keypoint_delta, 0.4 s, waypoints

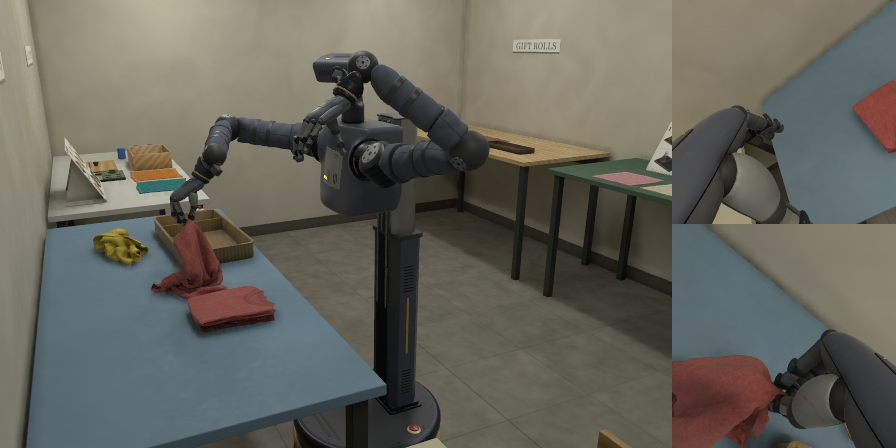R -463 522 1720, 0 100 0, -91 0 -41, 0, tips 15 37 125, 21 52 126, 1 52 127, -12 47 122, -28 49 109. L -40 252 1375, 0 100 0, 91 0 42, 96, tips 15 12 123, 21 -106 124, 4 -106 125, -13 -107 122, -28 -104 102. Base. Camera 724, 0 30 96, 100 1 0

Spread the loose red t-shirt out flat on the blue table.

R495472492t506544476i497475488m504487493r500501500l500500500 L500500500
